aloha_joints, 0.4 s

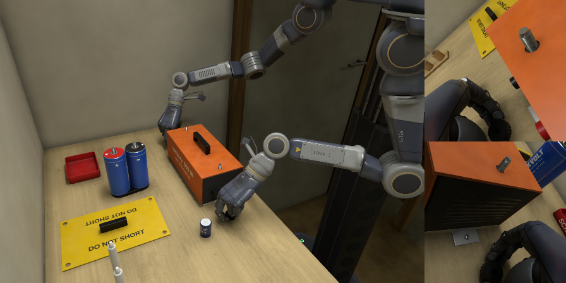R joints 48 47 -69 51 81 -63 -77, 545 -265 15, 0 0 -100, 46 89 0, 25, tips 15 27 124, 23 67 125, 6 67 125, -10 44 55, -22 42 51. L joints -39 -12 15 102 -24 -64 48, 402 152 15, 0 0 -100, -95 -31 0, 24, tips 15 -27 124, 24 -67 125, 6 -66 125, -10 -43 56, -22 -41 51. Torso joints 688. Base. Camera 563 734 611, -15 -85 -51, -99 16 3
[-0.683, -0.203, 0.265, 1.782, -0.416, -1.122, 0.842, 0.25, 0.015, -0.027, 0.124, 0.024, -0.067, 0.125, 0.006, -0.066, 0.125, -0.010, -0.043, 0.056, -0.022, -0.041, 0.051, 0.843, 0.818, -1.196, 0.883, 1.414, -1.108, -1.339, 0.26, 0.015, 0.027, 0.124, 0.023, 0.067, 0.125, 0.006, 0.067, 0.125, -0.010, 0.044, 0.055, -0.022, 0.042, 0.051, 0.688, 0.000, 0.000, 0.000]

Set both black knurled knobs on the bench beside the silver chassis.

[-0.683, -0.203, 0.265, 1.782, -0.416, -1.122, 0.842, 0.28, 0.015, -0.025, 0.124, 0.024, -0.068, 0.125, 0.006, -0.067, 0.125, -0.010, -0.043, 0.056, -0.021, -0.041, 0.051, 0.844, 0.818, -1.197, 0.885, 1.414, -1.108, -1.338, 0.29, 0.015, 0.025, 0.124, 0.024, 0.069, 0.125, 0.006, 0.069, 0.125, -0.010, 0.043, 0.056, -0.021, 0.042, 0.051, 0.688, 0.000, 0.000, 0.000]
